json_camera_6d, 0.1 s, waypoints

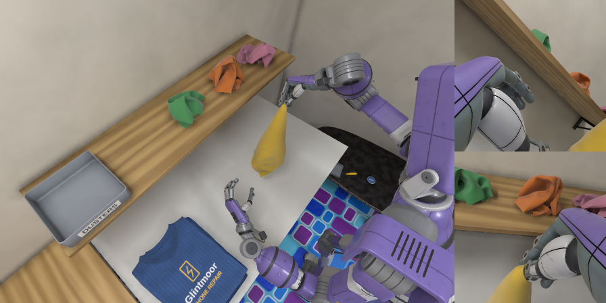R 195 -157 811, -32 68 66, -51 -71 48, 0, tips 15 48 124, 22 56 127, 4 51 127, -13 47 122. L 63 134 922, 35 -78 52, 87 48 13, 55, tips 15 -12 125, 21 -82 125, 4 -82 125, -13 -82 122. Base. Camera 1826, 0 -56 -83
{"right": {"position": [0.195, -0.157, 0.811], "rotation": [-0.797, 0.183, -0.576, -0.511, -0.713, 0.480], "gripper": 0.000, "thumb": [0.015, 0.048, 0.124], "index": [0.022, 0.056, 0.127], "middle": [0.004, 0.051, 0.127], "ring": [-0.013, 0.047, 0.122]}, "left": {"position": [0.063, 0.134, 0.922], "rotation": [0.349, -0.409, -0.843, 0.869, 0.479, 0.127], "gripper": 0.055, "thumb": [0.015, -0.012, 0.125], "index": [0.021, -0.082, 0.125], "middle": [0.004, -0.082, 0.125], "ring": [-0.013, -0.082, 0.122]}, "base": [0.000, 0.000, 0.000]}

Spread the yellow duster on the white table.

{"right": {"position": [0.195, -0.157, 0.812], "rotation": [-0.790, 0.177, -0.588, -0.513, -0.716, 0.474], "gripper": 0.000, "thumb": [0.022, 0.090, 0.097], "index": [0.019, 0.025, 0.111], "middle": [0.006, 0.035, 0.117], "ring": [-0.013, 0.048, 0.122]}, "left": {"position": [0.063, 0.134, 0.922], "rotation": [0.348, -0.417, -0.840, 0.868, 0.481, 0.121], "gripper": 0.056, "thumb": [0.015, -0.011, 0.125], "index": [0.021, -0.083, 0.125], "middle": [0.004, -0.081, 0.126], "ring": [-0.013, -0.082, 0.121]}, "base": [-0.001, 0.000, 0.000]}
